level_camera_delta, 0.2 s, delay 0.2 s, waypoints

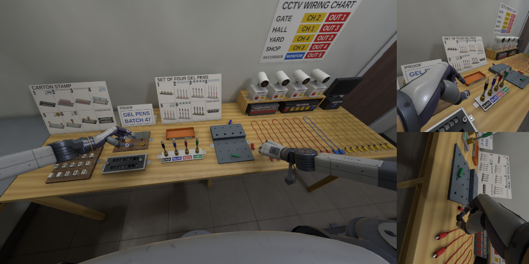R 358 612 393, 25 81 54, -90 -1 43, 4, tips 15 33 125, 16 60 126, 6 44 71, -10 41 63, -21 39 57. L -305 481 372, 72 68 12, -13 30 -94, 10, tips 15 -29 124, 15 -64 125, 7 -44 74, -10 -40 66, -21 -39 60. Base. Head -7 49. Camera 656, 0 75 66, 100 0 0

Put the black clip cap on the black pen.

R430460500486503513496t500503500i500495499m500500500r500500500l500500500 L500499500500500500501t500500500i500500500m500500499l500500500 B500500499
